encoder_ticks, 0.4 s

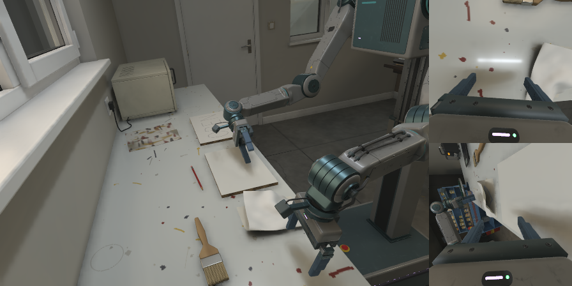R joints 38 -13 49 50 -82 3, 693 90 78, 0 87 -50, 0 -50 -87, 76. L joints 42 27 50 32 -87 -19, 712 500 57, 17 -17 -97, -5 -99 16, 108. Torso joints 915. Camera 949 892 565, -15 -88 -45, -97 22 -11
2485,1900,2610,2614,1117,2081,76,2521,2350,2616,2410,1052,1833,108,915

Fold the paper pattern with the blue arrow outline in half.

2484,1900,2612,2614,1116,2081,76,2531,2267,2596,2174,1061,1856,108,915
